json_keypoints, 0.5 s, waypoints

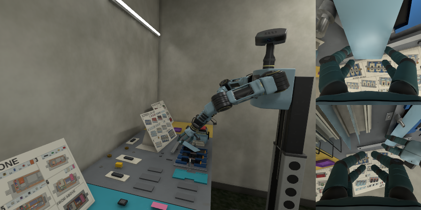R 471 -155 146, 64 15 -75, 4 97 22, 11, tips 19 -14 131, 19 13 131, -19 14 131, -19 -14 131. L 564 -21 56, 53 -18 -83, 48 87 12, 69, tips 18 42 131, 19 -43 131, -19 -43 131, -19 43 131. Base. Camera 372 1243 521, 30 -94 -15, -95 -31 2
{"right": {"points": [394.7, -173.0, 236.7, 470.9, -170.1, 142.7, 472.0, -140.1, 149.6], "thumb": [18.6, -13.5, 130.6], "index": [18.6, 13.5, 130.7], "middle": [-18.6, 14.1, 130.6], "ring": [-18.6, -14.2, 131.3]}, "left": {"points": [500.6, 0.2, 155.2, 585.4, 17.5, 60.9, 542.9, -59.9, 50.5], "thumb": [18.4, 41.8, 130.7], "index": [18.6, -43.3, 131.0], "middle": [-18.6, -42.6, 131.3], "ring": [-18.6, 42.5, 131.4]}, "base": [0.0, 0.0, 0.000]}

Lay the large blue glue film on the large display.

{"right": {"points": [394.9, -173.2, 236.7, 470.9, -170.2, 142.6, 472.1, -140.3, 149.5], "middle": [-18.6, 14.4, 130.6]}, "left": {"points": [492.3, 14.0, 155.2, 568.6, 52.4, 60.5, 549.3, -31.4, 50.4], "thumb": [18.4, 41.0, 130.8], "index": [18.6, -41.7, 131.0], "middle": [-18.6, -42.9, 131.3], "ring": [-18.6, 42.8, 131.3]}, "base": [0.1, 0.0, 0.000]}
